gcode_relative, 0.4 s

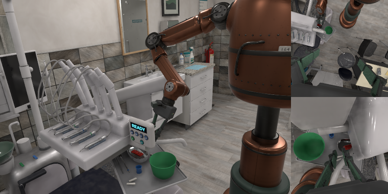R 423 -412 140, 38 -25 -89, 0 -96 27, 22. L 580 -106 733, 0 0 -100, 0 100 0, 138. Camera 1113 189 676, -70 -64 -34, -66 75 -7

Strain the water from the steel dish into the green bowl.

T1 G91 G1 X3.2 Y-2.7 Z-10.2 A-0.2 B0.2 C-0.1 S21.5
T2 G91 G1 X0.0 Y0.1 Z0.0
